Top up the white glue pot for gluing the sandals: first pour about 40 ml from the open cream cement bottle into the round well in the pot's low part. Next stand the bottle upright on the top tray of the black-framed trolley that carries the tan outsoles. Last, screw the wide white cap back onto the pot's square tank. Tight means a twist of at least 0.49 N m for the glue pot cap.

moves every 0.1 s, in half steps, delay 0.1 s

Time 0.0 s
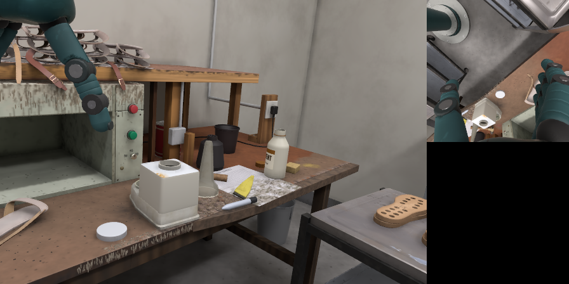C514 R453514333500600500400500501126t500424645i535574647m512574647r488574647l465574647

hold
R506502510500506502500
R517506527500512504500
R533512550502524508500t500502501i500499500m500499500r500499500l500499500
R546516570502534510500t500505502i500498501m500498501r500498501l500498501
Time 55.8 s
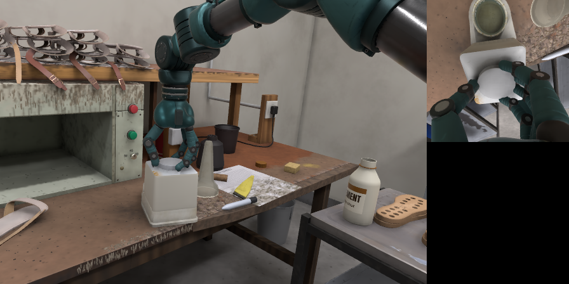C514 R480559439501600501596499528055t500460643i535510645m512533646r488533646l465509646

hold
hold
hold
hold
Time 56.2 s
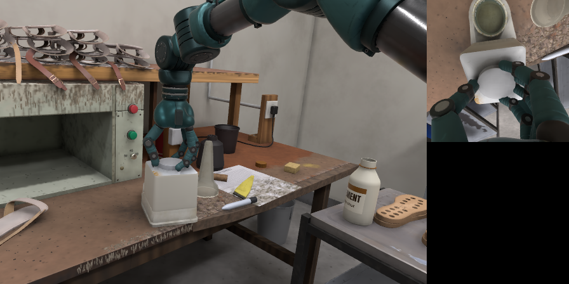C514 R480559439501600501596499528055t500460643i535510645m512533646r488533646l465509646

R504544498
R502536498500504496500
R500526500500500496500
R500512498502500496500
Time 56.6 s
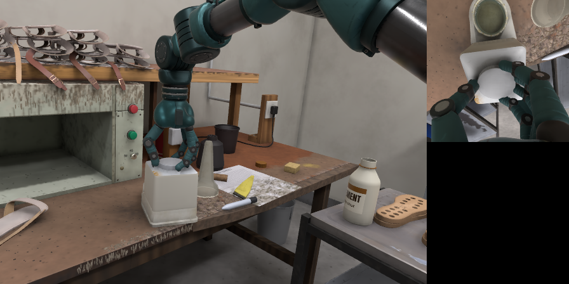C514 R480559439501600500596499529055t500460643i535510645m512533646r488533646l465508646

R500502498502502496500t500525495i500493497m500491499r500492499l500489496
R500500498t500509499i500497499m500497500r500497500l500496499
Rt500499500i500499500m500500499r500501500l500500499
Ri500500499m500501500l500500499
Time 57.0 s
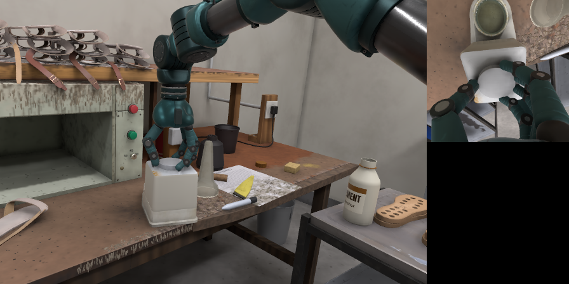C514 R480558439503600501596497529057t500459643i535511646m512534646r488534646l465510647

Rr500501500l500500499
R500500500t500499500i500501499m500501500r500501500l500501499
Rt500498500i500503500m500503500r500503500l500503499
Rt500493500i500510501m500506500r500507500l500510500
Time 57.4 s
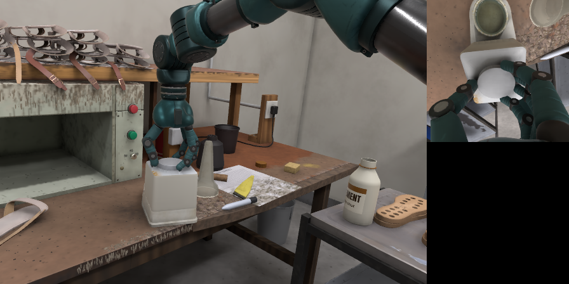C514 R480558439503600501596497529060t500457643i535512645m512535646r488535646l465511646

Rt500489501i500519501m500510501r500510501l500514500
Rt500484500i500529500m500512500r500512500l500522500
Rt500485500i500523500m500509500r500509500l500523500
Rt500490500i500516500m500504500r500504500l500519500
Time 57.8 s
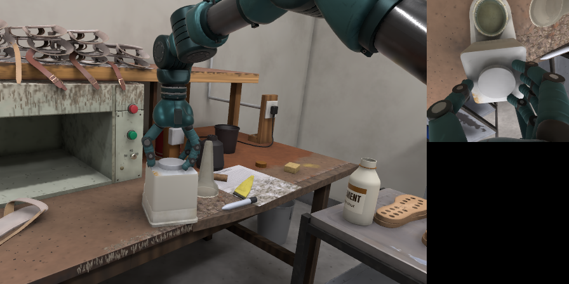C514 R480558439503600501596497528083t500445644i535538646m512547646r488547646l465531646

Rt500498500i500509500m500501500l500514500
Rt500503500m500498500r500498500
R500498500l500505500
R500484500t500504500m500499500
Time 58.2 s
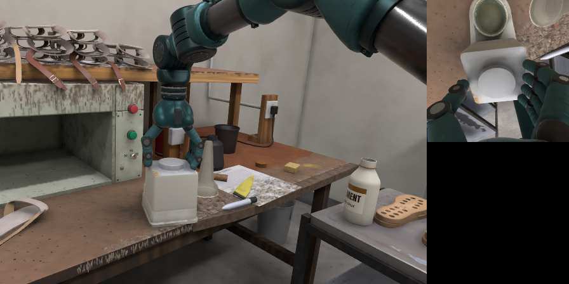C514 R480558439503600501596497529085t500443644i535546646m512547646r488547646l465545646

R500466500i500502500m500501500r500501500l500503500
R500446500t500503500r500501500
R500430500i500502500m500502500r500502500l500503500
R500418500
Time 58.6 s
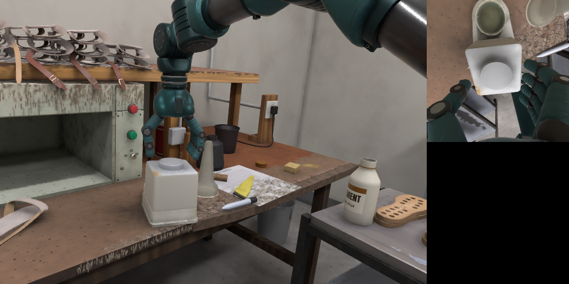C514 R480548439503600501596497529083t500446644i535547646m512547646r488547646l465547646

R500414500i500502500m500502500r500502500
R500416500t500502500
R500426500l500501500
R500442500m500501500r500501500
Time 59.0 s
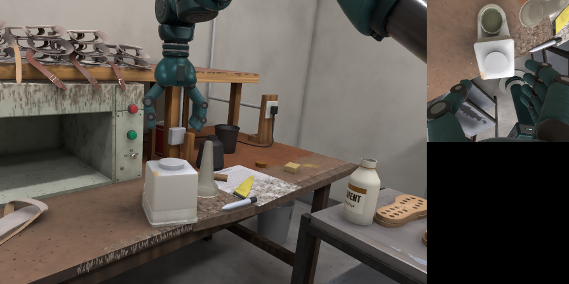C514 R480532439503600501596497529083t500447644i535549646m512549646r488549646l465549646

R500456500
R500478500
hold
hold
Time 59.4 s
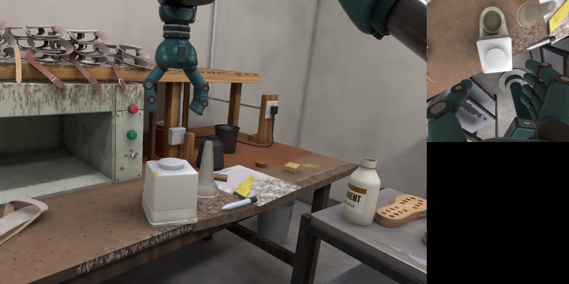C514 R480526439503600501596497529083t500448644i535549646m512549646r488549646l465549646

hold
hold
hold
hold
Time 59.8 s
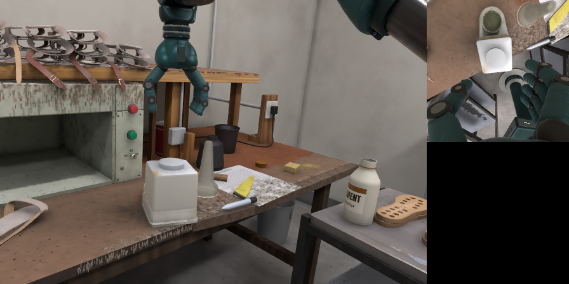C514 R480526439503600501596497529083t500448644i535549646m512549646r488549646l465549646

hold
hold
hold
hold
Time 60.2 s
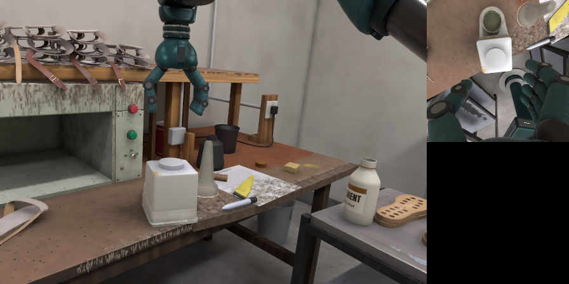C514 R480526439503600501596497529083t500448644i535549646m512549646r488549646l465549646

hold
hold
hold
hold
